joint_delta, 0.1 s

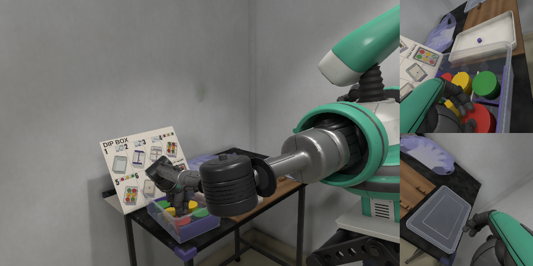R joints -32 57 64 140 73 -85 18, 354 -385 998, 1 -1 -100, 100 1 1, 66, tips 15 6 125, 24 88 126, 6 87 126, -10 40 66, -22 39 60. L joints 80 85 -84 98 116 -53 -53, 470 367 860, -2 1 -100, -57 82 1, 12, tips 16 -35 122, 23 -62 124, 6 -62 124, -10 -40 62, -21 -40 56. Torso joints 225. Base. Camera -222 845 1341, 74 -62 -24, -65 -76 -5

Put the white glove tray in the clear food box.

R500501498499499501501501t500500500i500500500m500500500l500500500 L501498501498500497500510t499507502i501496502m500496502r500500503l500500502 B500500500
